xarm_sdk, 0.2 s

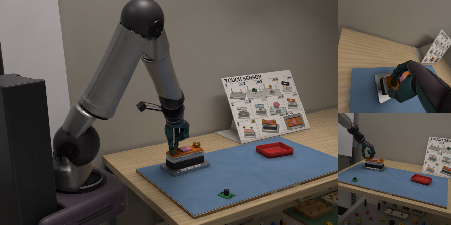R 479 48 97, -1 0 -100, 85 53 -1, 31, tips 15 24 125, 24 70 125, 7 70 125, -10 40 66, -22 40 59. Base. Camera -470 -787 571, 72 64 -26, 66 -75 -1
arm.set_servo_cartesian([478.8, 47.5, 96.8, -179.4, -0.2, 122.3])
arm.set_gripper_position(277)
arm.move_thumb(14.9, 23.6, 124.7)
arm.move_index(23.7, 69.7, 124.9)
arm.move_middle(6.6, 70.0, 125.1)
arm.move_ring(-9.9, 40.5, 66.2)
arm.move_little(-21.6, 39.5, 59.1)
base.move(0.0, 0.0, 0.0)

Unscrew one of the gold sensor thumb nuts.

arm.set_servo_cartesian([479.8, 46.9, 98.2, -179.7, 0.1, 111.8])
arm.set_gripper_position(280)
arm.move_thumb(15.0, 23.6, 124.7)
arm.move_middle(6.7, 70.0, 125.1)
arm.move_little(-21.4, 39.6, 59.6)
base.move(0.0, -0.1, 0.0)
